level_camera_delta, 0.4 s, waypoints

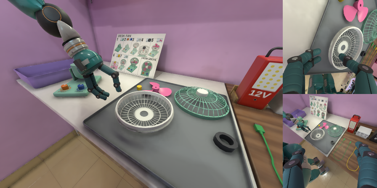R 275 -169 -85, -16 67 72, 99 11 12, 126, tips 0 -75 146, 12 74 147, -12 74 147. L -110 174 294, 49 87 -8, 86 -50 -12, 45, tips 0 32 145, 12 -31 146, -12 -31 146. Base. Head 46 32. Camera 257, 0 53 85, 100 0 0

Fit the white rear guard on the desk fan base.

R500500500 L523500496502510481501i500500500m500500500 B500500500
